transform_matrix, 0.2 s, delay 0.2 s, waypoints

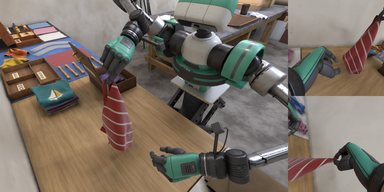R 558 9 371, 62 -11 -77, 58 73 37, 0, tips 12 45 121, 17 53 124, 6 45 63, -10 42 56, -22 42 51. L 522 194 173, -8 -84 -54, -98 18 -13, 12, tips 15 -27 124, 15 -66 126, 6 -44 74, -10 -40 66, -21 -39 59. Base. Camera 749 384 641, -51 -59 -63, -75 66 0
right matrix: -0.524 0.580 0.623 0.558 0.677 0.728 -0.108 0.009 -0.516 0.365 -0.775 0.371; gripper: 0.000; thumb: 0.012 0.045 0.121; index: 0.017 0.053 0.124; middle: 0.006 0.045 0.063; ring: -0.010 0.042 0.056; little: -0.022 0.042 0.051
left matrix: -0.201 -0.976 -0.084 0.522 -0.517 0.179 -0.837 0.194 0.832 -0.125 -0.540 0.173; gripper: 0.012; thumb: 0.015 -0.027 0.124; index: 0.015 -0.066 0.126; middle: 0.006 -0.044 0.074; ring: -0.010 -0.040 0.066; little: -0.021 -0.039 0.059
base: 0.000 0.000 0.000

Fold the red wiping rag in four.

right matrix: -0.629 0.444 0.638 0.554 0.487 0.865 -0.122 0.010 -0.606 0.234 -0.760 0.373; thumb: 0.022 0.080 0.098; index: 0.025 0.016 0.098; middle: 0.006 0.044 0.063; little: -0.021 0.041 0.052
left matrix: -0.202 -0.976 -0.084 0.522 -0.517 0.179 -0.837 0.195 0.832 -0.126 -0.540 0.173; ring: -0.010 -0.040 0.065; little: -0.022 -0.040 0.059
base: -0.001 -0.001 0.000
